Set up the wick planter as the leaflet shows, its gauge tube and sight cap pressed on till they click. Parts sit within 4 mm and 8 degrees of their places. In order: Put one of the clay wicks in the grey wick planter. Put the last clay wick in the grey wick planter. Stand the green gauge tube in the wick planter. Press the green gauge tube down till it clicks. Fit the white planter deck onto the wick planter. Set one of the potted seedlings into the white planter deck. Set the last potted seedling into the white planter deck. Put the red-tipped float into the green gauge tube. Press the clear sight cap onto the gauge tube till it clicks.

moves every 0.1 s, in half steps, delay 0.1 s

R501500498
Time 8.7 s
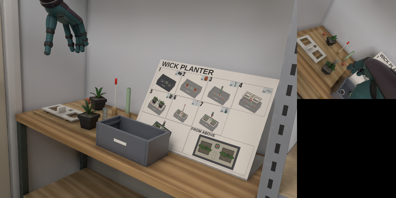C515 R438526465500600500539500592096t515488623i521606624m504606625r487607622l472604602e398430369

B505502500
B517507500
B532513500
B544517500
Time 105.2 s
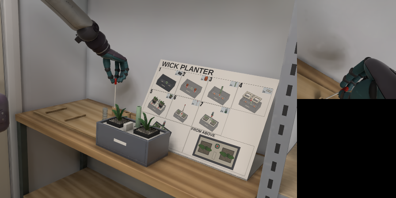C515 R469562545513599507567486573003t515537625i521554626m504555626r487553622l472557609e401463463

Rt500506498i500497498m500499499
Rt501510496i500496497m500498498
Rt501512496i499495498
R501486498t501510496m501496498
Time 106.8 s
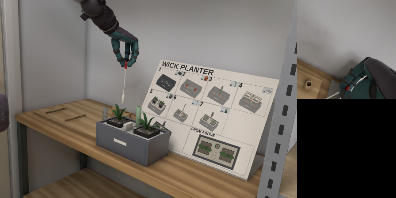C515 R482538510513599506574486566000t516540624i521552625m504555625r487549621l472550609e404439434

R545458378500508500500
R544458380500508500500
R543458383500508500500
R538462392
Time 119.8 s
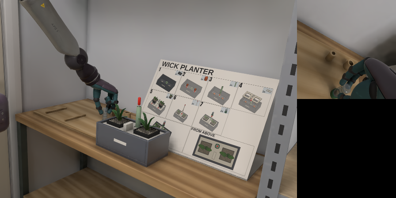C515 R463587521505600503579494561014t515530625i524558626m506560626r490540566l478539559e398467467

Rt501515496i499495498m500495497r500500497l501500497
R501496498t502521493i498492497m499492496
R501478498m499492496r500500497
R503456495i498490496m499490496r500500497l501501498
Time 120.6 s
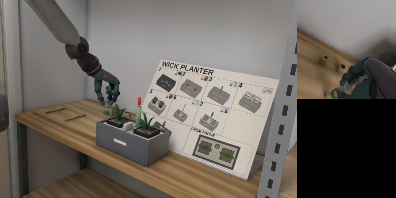C515 R466574516505600503579494561011t515533624i523558625m505559625r490540560l479540554e398458459

R562432412
R565434407r500501498l500501498
R566434405
R566436405500502500500
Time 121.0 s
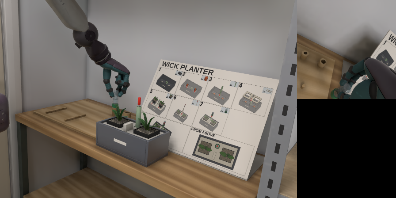C515 R477563502505600503579494561011t515533624i523558625m505559625r490541557l478541552e408446445

R566436405m500491496r500501499l500501499
R565436407
R564438408
R560442413t501519494r499502499
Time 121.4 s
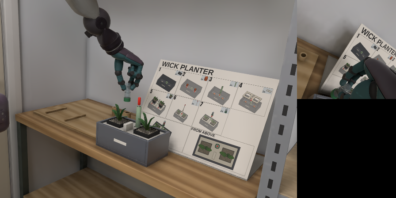C515 R487553486505600503580494560011t515533624i523558625m506559625r490542556l478542551e416439429

R553448423
R542456438
R525472461
R512486479
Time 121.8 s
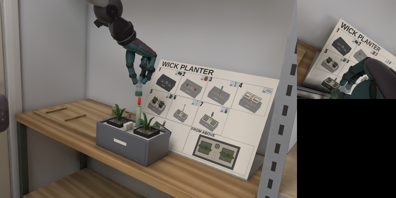C515 R495545475505600503580494560011t515533624i523558625m506559625r490543556l478542551e419436418

hold
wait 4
R498500499
hold
hold
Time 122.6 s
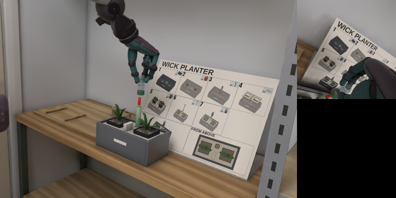C515 R496545475505600503580494560011t515533624i523558625m506559625r490543556l478542551e419435418

hold
R496510498502500501500
R496520498504500500500
R496532498
R499534497
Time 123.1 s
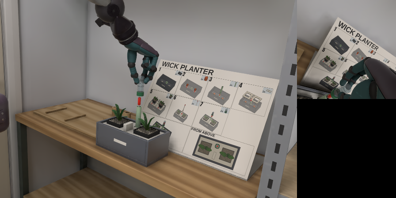C515 R495547475505600504580494560011t515533624i523558625m506559625r490543556l478542551e421436417

R497534497
R497532497t501519493m500492497
R499522497
hold
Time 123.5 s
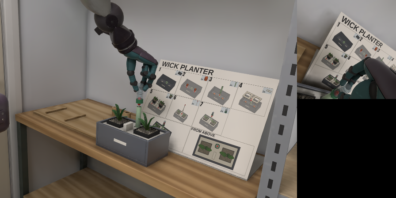C515 R495553475505600504580493560011t515533624i523558625m506559625r490543556l478542551e426438417

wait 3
R499500497
hold
R499504497
R499508497
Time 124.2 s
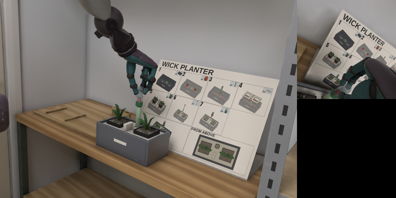C515 R495554475505600504580493560011t515533624i523558625m506559626r490543556l478542551e427438417

R499512497
R499514497
R499516497
R499520497
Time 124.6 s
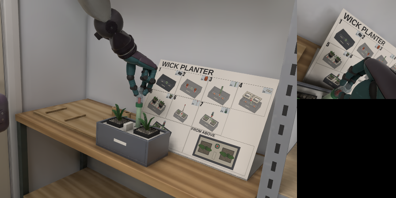C515 R495555475505600505580493560011t515533624i523558625m506559625r490543556l478542551e428438417

R499522497
R501516498
R499514497
R497518497
